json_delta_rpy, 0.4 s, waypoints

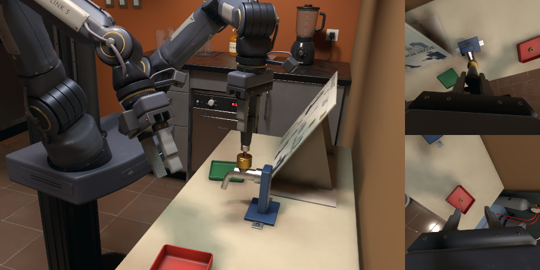R 444 -316 206, 53 -15 -84, 73 -42 54, 56. L 494 -57 219, 0 0 -100, -24 -97 0, 30. Base. Camera 753 -802 491, -42 83 -36, 89 46 3

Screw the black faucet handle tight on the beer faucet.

{"right": {"position": {"x": 0.2, "y": 0.4, "z": -0.3}, "rotation": {"roll": -0.1, "pitch": 0.5, "yaw": -0.1}}, "left": {"position": {"x": 0.1, "y": 0.4, "z": 0.6}, "rotation": {"roll": 0.0, "pitch": 0.1, "yaw": -7.2}, "grip": 0.37}, "base": {"forward": 0.8, "left": -0.8, "turn_left": 0.0}}
